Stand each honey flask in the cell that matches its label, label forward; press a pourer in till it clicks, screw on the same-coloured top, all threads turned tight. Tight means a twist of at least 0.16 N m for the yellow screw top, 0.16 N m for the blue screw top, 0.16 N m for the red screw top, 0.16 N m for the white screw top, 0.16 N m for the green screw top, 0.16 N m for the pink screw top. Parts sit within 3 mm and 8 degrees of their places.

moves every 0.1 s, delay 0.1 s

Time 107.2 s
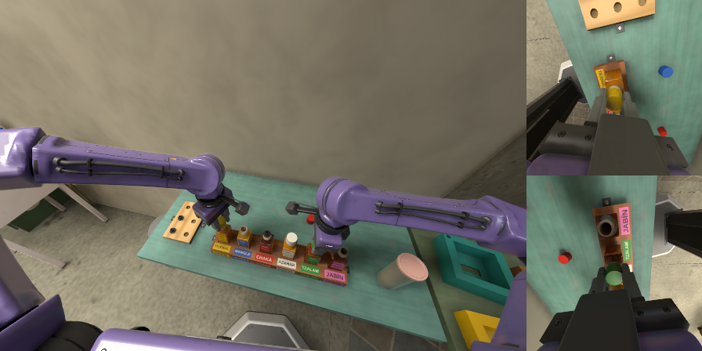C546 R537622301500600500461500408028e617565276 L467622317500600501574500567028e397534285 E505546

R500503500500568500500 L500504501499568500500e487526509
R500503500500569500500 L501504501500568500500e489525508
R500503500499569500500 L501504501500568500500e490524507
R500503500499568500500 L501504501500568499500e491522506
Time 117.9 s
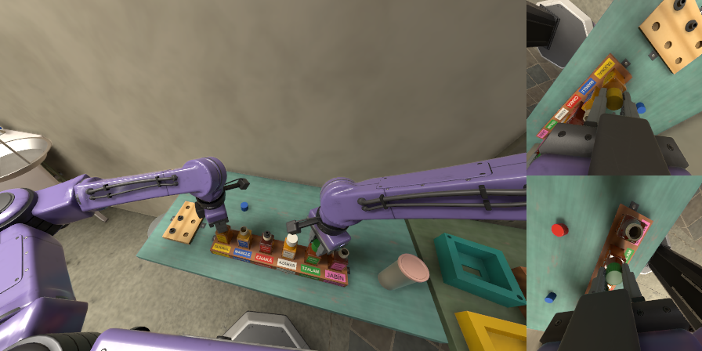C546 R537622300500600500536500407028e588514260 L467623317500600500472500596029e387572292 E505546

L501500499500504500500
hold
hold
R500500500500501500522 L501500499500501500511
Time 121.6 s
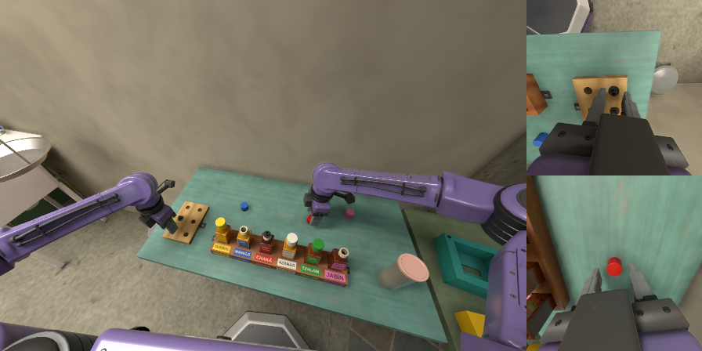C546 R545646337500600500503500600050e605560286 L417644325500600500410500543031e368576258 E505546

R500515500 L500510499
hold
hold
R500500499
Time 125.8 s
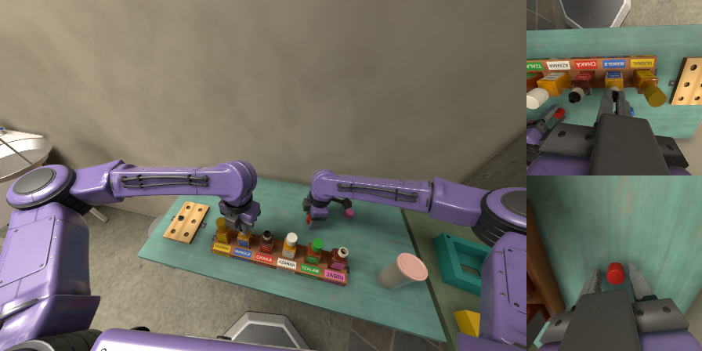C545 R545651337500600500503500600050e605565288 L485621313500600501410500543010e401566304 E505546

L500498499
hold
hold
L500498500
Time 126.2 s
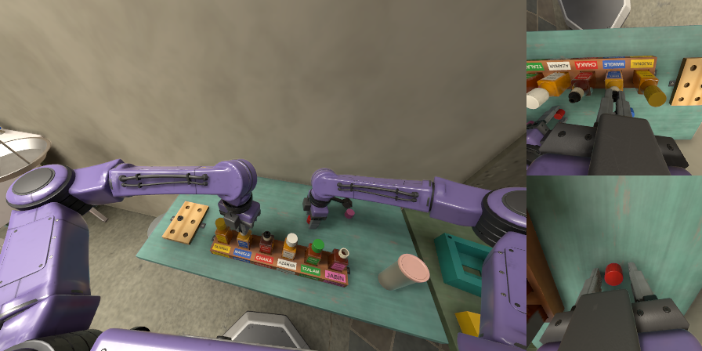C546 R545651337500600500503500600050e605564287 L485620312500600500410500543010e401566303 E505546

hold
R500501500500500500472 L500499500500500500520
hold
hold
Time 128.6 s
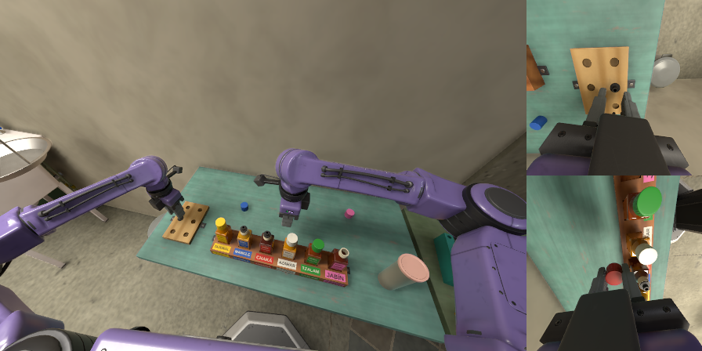C546 R515617317500600500500500400028e595569294 L420641337500600500410500543030e372577269 E505546

R465481475500466500500
R467487476
R478498483500497500500 L501500500
R489509492
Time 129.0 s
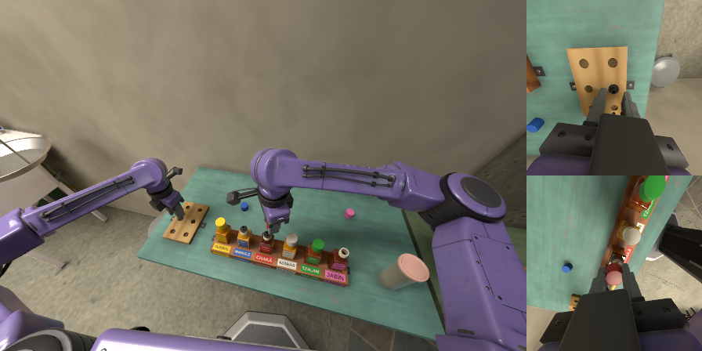C546 R504611310500600501529500404028e587566298 L420641337500600500410500543030e372577269 E505546

R497510498
hold
hold
hold
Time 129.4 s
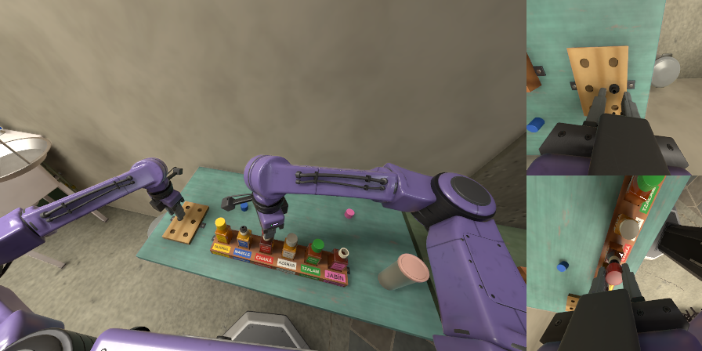C546 R502614308500600500529500404028e585567298 L420641337500600500410500543030e371577269 E505546

R500503500 L500506500
R500507500 L500512500
R500512500 L500516500
R499514500 L499514500
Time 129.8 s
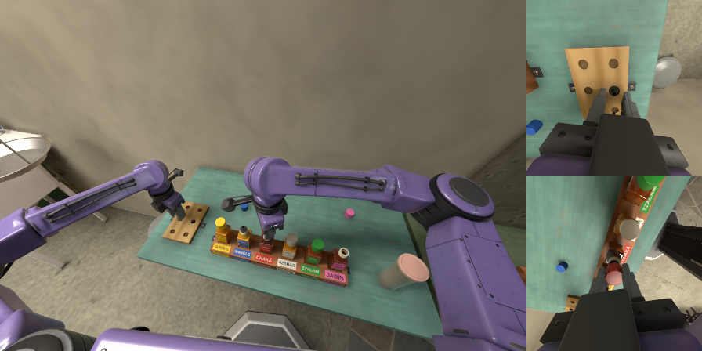C546 R502616308500600500529500404028e585568299 L420644337500600500410500543030e372577270 E505546

R499514500e500513501 L500509499
R500513500500504500500
R500509500500524500500
R501508500500547500500e503486498
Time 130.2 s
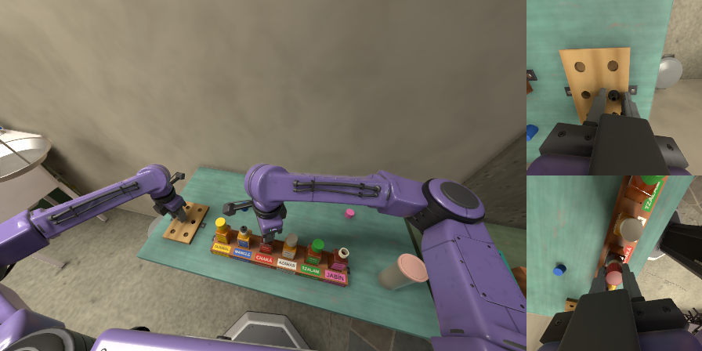C546 R502620309500600500525500403028e585571299 L420647337500600500410500543030e372578270 E505546

R500509500500563501500e501482498
R500503501500568501500e500477497
R500503500500568500500
R500503500500568500500
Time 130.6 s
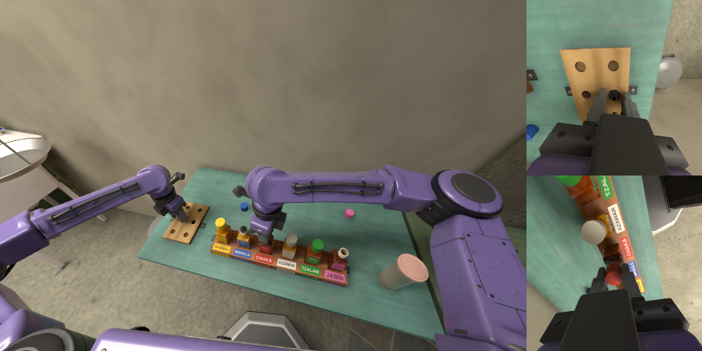C546 R501622309500600500440500420028e585562298 L420647337500600500410500543030e372578270 E505546

R500503500500568500500e495473495
R500503499499568500500
R500503499499568500500
R500503499499568500500e492472492
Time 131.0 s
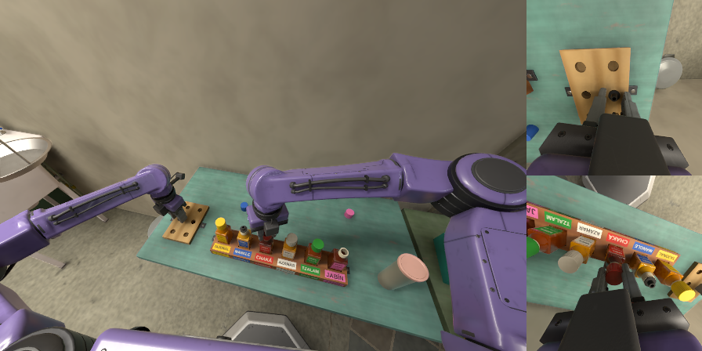C546 R502622309500600501401500484028e584553296 L420647337500600500410500543030e372578270 E505546

R500503499499568500500
R500503499499568500500e490474491
R499503499499568500500
R499503499499568501500e487474488
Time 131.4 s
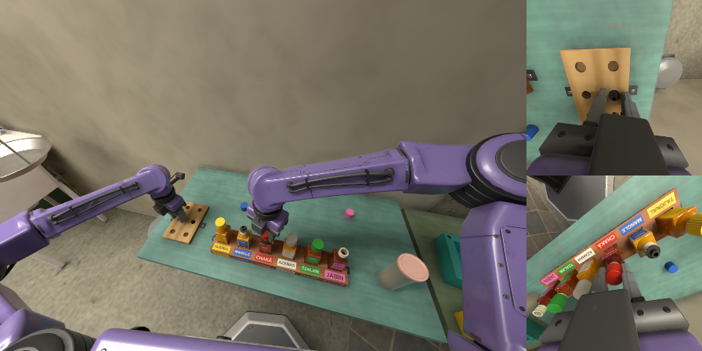C546 R502622309500600500433500574028e579540292 L420647337500600500410500543030e372578270 E505546

R499503499500568501500
R499503499500568501500e484474485
R499503500500568500500
R499503500500568500500e478474483
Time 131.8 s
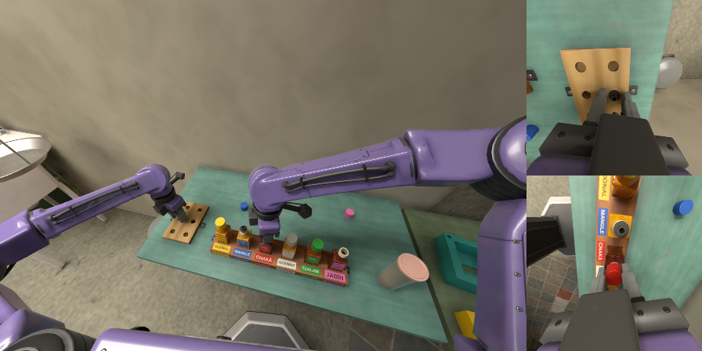C546 R502622309500600500504500600028e575531287 L420647337500600500410500543030e372578270 E505546

R499503500500568500500
R499503500500568501500
R499503500500568501500e473478478
R499503500500568500500
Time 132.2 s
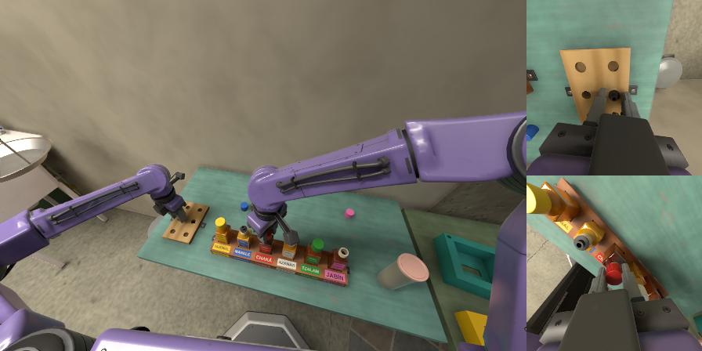C546 R502622309500600500586500552028e564519278 L420647337500600500410500543030e372578270 E505546

R499503500500568500500
R499503500500569500500e468485477
R499503500500569500500
R499503501500568500500e474492481
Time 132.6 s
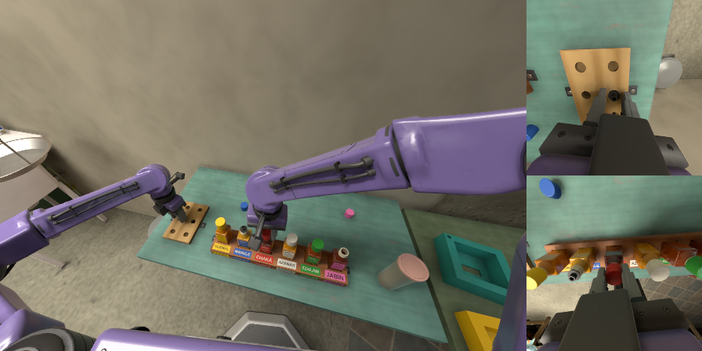C546 R502622308500600500597500477028e555514271 L420647337500600500410500543030e372578270 E505546

R499503501500568500500e482496488
R500503501500568500500e491498495
R500503500500568500500e494499497
R500503500500564500500e488498492
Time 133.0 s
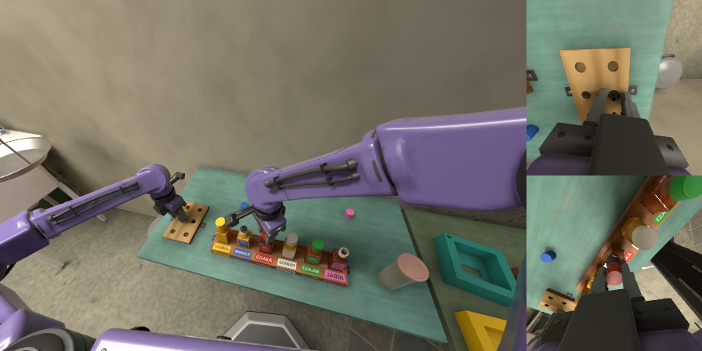C546 R502622309500600500534500406028e548512266 L420647337500600500410500543030e372578270 E505546

R500503500500544500500
hold
hold
R500503500500501500500
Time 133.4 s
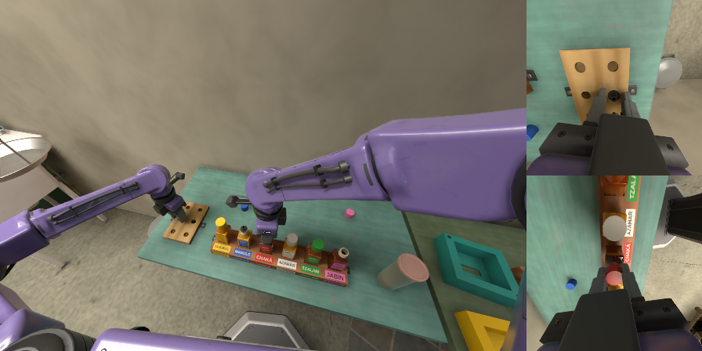C546 R502622309500600500496500400028e545511263 L420647337500600500410500543030e372578270 E505546

hold
hold
R500500500
hold
hold
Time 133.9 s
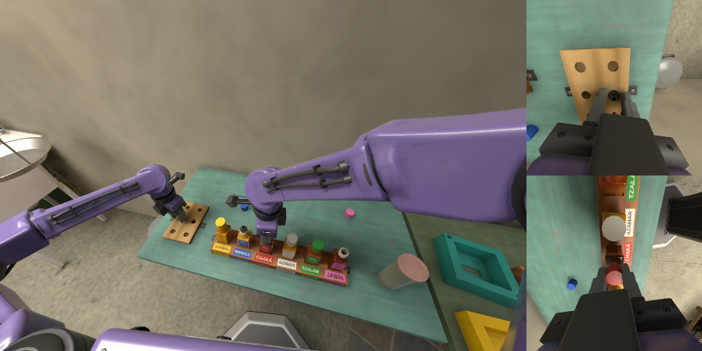C546 R502622309500600500495500400028e545511263 L420647337500600500410500543030e372578270 E505546

R500500500
R500500500500500500510
R500500500500500500509
hold
hold
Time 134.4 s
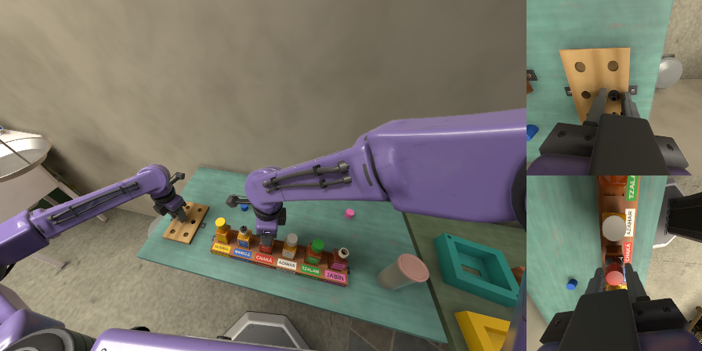C546 R502622308500600500495500400037e545511263 L420647337500600500410500543030e372578270 E505546

R500500500500498500500 L500500500
R500500500500480500500
R500499499500457500500
R500499499500440500500e529507521
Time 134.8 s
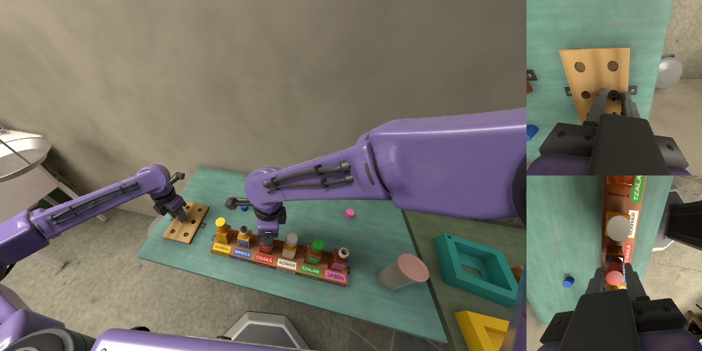C546 R502622308500600500520500402037e548512265 L420647337500600500410500543030e372578270 E505546

R501500500500434500500
R501500500500434500500
R500500500500434500500e531515525
R500500499500434500500
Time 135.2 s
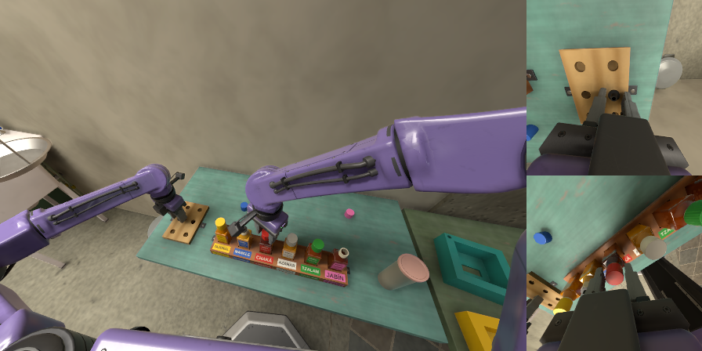C546 R502622308500600500582500442037e556515271 L420647337500600500410500543030e372578270 E505546

R500500500500433500500
R501500500500433500500e527524523
R500500500500434500500
R501501500500434500500e525528521
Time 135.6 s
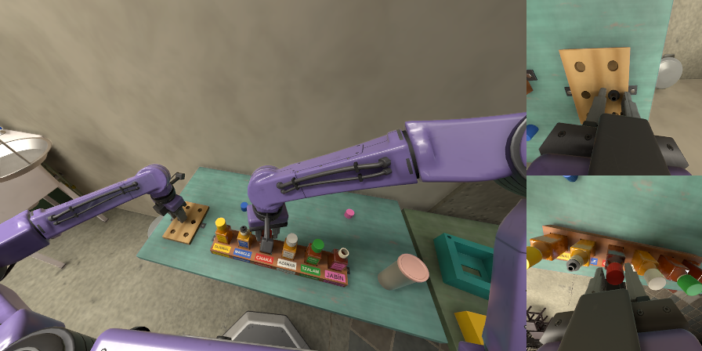C546 R502622308500600500597500526037e567522281 L420647337500600500410500543030e372578270 E505546

R500501500500434500500
R500500500500434500500e520529518
R500500500500434500500
R500500500500434500500e516530515
